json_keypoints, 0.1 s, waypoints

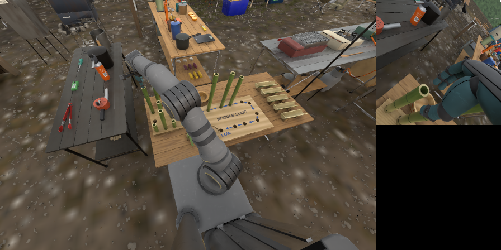R 624 222 334, -1 2 -100, 100 9 0, 40, tips 13 13 104, 18 66 106, 4 65 105. Base. Head -17 59. Camera 5 140 817, 50 -15 -86, -29 -96 0
{"arm": {"points": [624.5, 220.0, 454.3, 593.8, 219.4, 334.4, 653.8, 224.6, 334.1], "thumb": [13.2, 12.7, 104.4], "index": [18.0, 65.6, 105.7], "middle": [3.6, 65.4, 105.0]}, "base": [0.0, 0.0, 0.000], "head": [-0.299, 1.026]}

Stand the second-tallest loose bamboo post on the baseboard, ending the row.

{"arm": {"points": [652.3, 224.4, 435.6, 621.9, 222.3, 315.6, 682.3, 229.2, 315.6], "thumb": [13.3, 12.6, 104.4], "index": [18.0, 65.7, 105.7], "middle": [3.6, 65.4, 104.9]}, "base": [-0.5, 0.5, 0.000], "head": [-0.296, 1.027]}
